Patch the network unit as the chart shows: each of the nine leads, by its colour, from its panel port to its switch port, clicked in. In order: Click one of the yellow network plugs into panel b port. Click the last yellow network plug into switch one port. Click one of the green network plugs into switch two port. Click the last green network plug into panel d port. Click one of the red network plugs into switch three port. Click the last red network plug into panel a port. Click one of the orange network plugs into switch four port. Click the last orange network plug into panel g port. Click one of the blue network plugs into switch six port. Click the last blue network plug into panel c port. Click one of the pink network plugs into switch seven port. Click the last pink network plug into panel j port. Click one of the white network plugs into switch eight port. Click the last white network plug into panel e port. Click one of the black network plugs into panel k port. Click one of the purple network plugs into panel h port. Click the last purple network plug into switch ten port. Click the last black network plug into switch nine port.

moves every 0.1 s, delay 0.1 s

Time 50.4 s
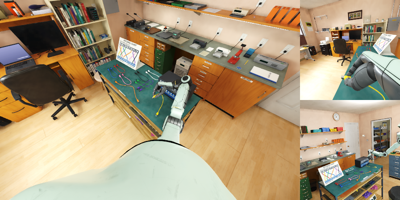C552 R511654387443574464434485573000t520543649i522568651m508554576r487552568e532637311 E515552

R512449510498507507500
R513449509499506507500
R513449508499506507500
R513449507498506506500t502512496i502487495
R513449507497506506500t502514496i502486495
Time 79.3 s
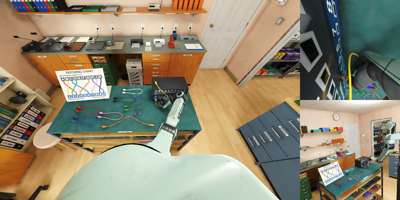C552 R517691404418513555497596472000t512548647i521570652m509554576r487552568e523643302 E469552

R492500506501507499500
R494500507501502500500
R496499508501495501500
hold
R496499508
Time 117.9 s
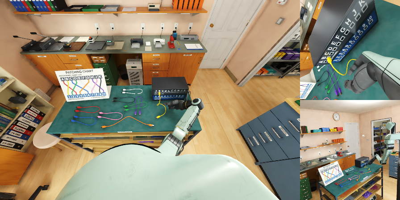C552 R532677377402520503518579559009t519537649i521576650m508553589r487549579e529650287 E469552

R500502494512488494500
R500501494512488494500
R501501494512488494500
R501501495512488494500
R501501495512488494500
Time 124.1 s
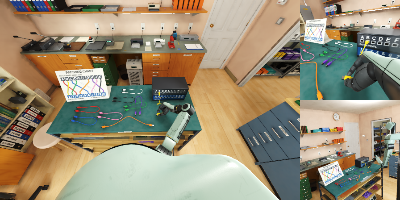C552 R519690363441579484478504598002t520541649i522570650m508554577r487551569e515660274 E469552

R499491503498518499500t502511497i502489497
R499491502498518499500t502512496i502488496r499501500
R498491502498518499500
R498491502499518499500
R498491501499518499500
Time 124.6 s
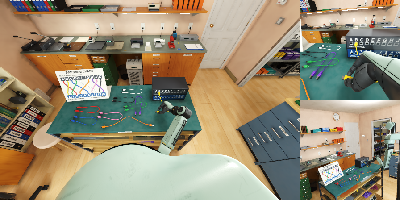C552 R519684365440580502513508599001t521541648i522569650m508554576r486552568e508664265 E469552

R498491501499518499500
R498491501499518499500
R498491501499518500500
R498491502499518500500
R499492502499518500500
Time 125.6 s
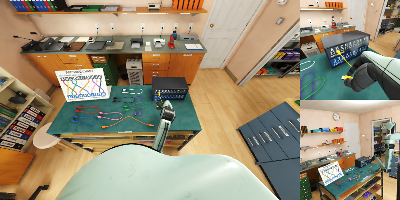C552 R518675368456582537574510566001t521541648i522569650m508554576r486552568e497667253 E469552

R498491499500518500500t503512497r500500499
R497491498500518499500
R497492498500518498500
R497494499501517499500
R496498503501517499500
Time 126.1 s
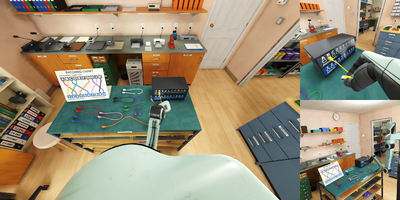C552 R518670368473582550593509536001t522541649i522569650m508554576r486552567e494667252 E469552

R496503510501518499500
R494511520501518500500
R492520530501516500500
R493526532500512500500
R496528526500507500500
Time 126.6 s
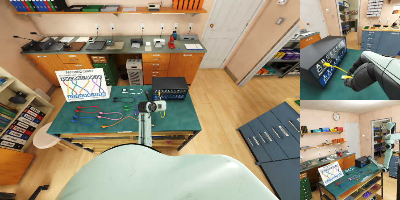C552 R516674377492581558600508504001t522541649i522569650m508554576r486552567e492666261 E469552

R498525518
R499519512
R500512507
R500505502500500500500
R500501500t501510497i501490496
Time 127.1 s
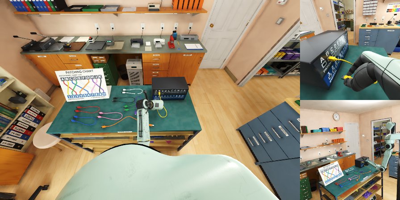C552 R515686387495581559600507497001t522541649i522569650m508554576r486552567e491664268 E469552

Rt501506498i501494498
Rt500505499i500495499m500500501r500499501
Rr501499502
R500500502501500500500i501494498m500500502
R499501505503499499500r500500502
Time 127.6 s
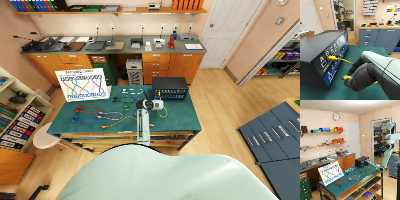C552 R515686387496581559600507497002t522541649i521570650m508554577r486551568e491664268 E469552

R498503508506498498500
R498504511509498497500t498507498
R498504513510498497500i501493498
R499504513509498497500t499509498i501492498r500500499
R499504512507498497500t500510497i501491497m500500499
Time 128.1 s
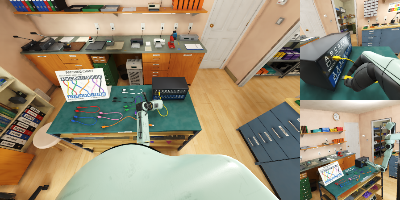C552 R514688392497573568600504501002t520541649i522570650m508554578r486551570e491665266 E469552

R499504512505499498500t501511497i502489497m500500498r500500498
R500504510t501510497i502490497
R500502507t501506498i501494498
R500500504m500500501r500500501
R500499503
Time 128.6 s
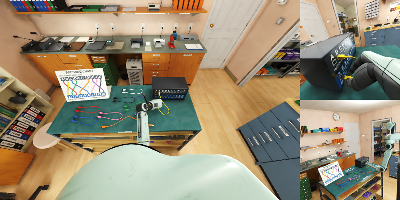C552 R514689398498568573600500503001t519541649i522570650m508554576r486551568e491664267 E469552

R500500503m500499502
R500501502
R499501502
R499501503t501508498i501492498
Rt501509498i501490498m500501499
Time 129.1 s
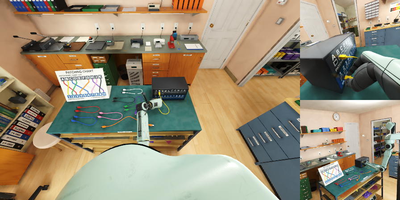C552 R514690400498568573600501503001t519542648i521570650m508553578r486551569e491664269 E469552

Rt502510498i502489497m500501498r500500499
Rt502510497i502487496
Rt502512496i502485495
Rt502513496m500500499r500501499
R500500501
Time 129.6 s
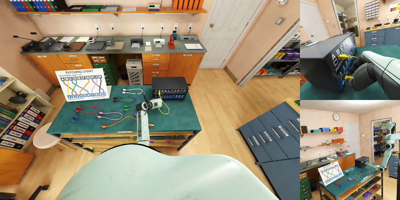C552 R514690400498568573600500503000t518543648i521570651m508554577r486551568e491664269 E469552

R500499498
R500498494
R500496492t502509498i502489497
R500495491t501506499i501493498
R500494492m500500501r500499501
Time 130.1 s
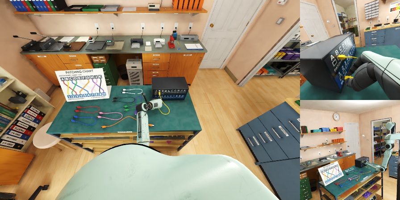C552 R514689397498568573600501503001t518542649i521570651m508554576r486552567e491664267 E469552

R500496495i501492498m500500502r500499502
hold
hold
hold
hold
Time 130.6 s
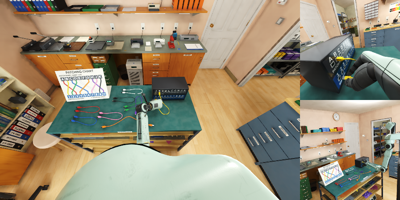C552 R514687395498568573600501503001t518541649i521570651m508554578r486551569e491665265 E469552

R500500500501502501500
R500501500502504502500
R499502501502506502500
R499502501502507503500
R498501501503507503500
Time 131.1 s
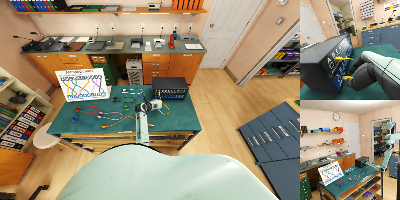C552 R514688396501566575600503496001t518541649i521570651m508554578r486551569e491665266 E469552

R498502502502507503500
R499503505501505502500
R500504507
R500503506
R500500505
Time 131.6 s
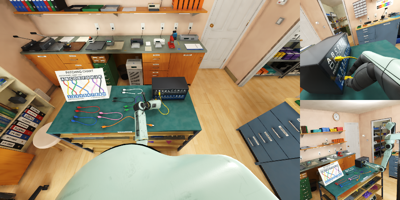C552 R514689398505564577599507487001t518541649i521570651m508554578r486551569e490663270 E469552

R500499504
R500500503
R500501503
hold
R500501502501500500500
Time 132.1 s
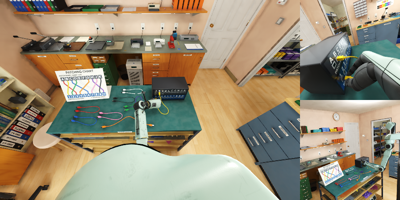C552 R514689400505564577599507487001t518541649i521570651m508554578r486551569e490663272 E469552

R499501503t502510498i502490497
Rt502511497i502489496
Rt502512497i502487496m500500499r500500499
Rt502513496i502486495
Rt502514496i502485495m500500498
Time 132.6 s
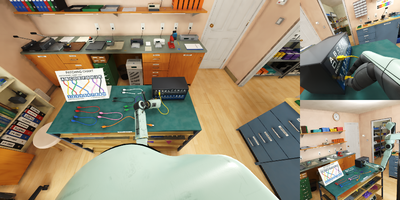C552 R514689400505564577599507487000t518542649i521570651m509554577r486551569e489663273 E469552

R500500502t503515496i503484495r500501499
R500500503
R499500505
R499500506t503515495
R499500507
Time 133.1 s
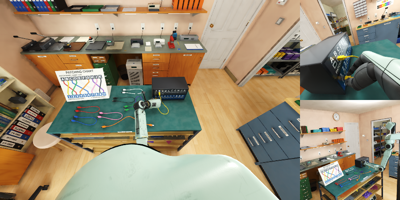C552 R514689401505564577599507487000t518543649i522570651m509554576r486552568e489663273 E469552

R499500505500500500500
hold
R499501502
R500500500
R500500500
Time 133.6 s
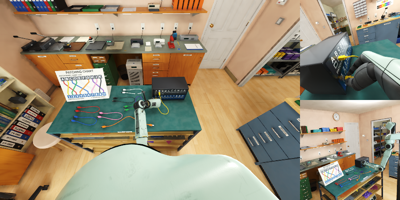C552 R514689401505564577599507487000t518544649i522570651m509554576r486552568e489662274 E469552

hold
R499500500t503513496i502484495
Rt503512497i502485496
Rt502510497i501488496
Rt502506498i501492497m500500502r500499502
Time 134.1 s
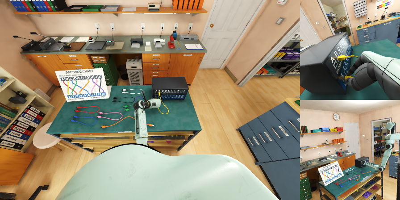C552 R514689401505564577599507487000t518543649i522570652m509554576r486552568e489663273 E469552

Rt502499499i500500498m500499505r500497508
Rt501495500i499505499m499499511r500498507
R500500500t501494500i499505499m499499506r501498508
Ri499505500r500499506
Ri499502500m500500503r500499504
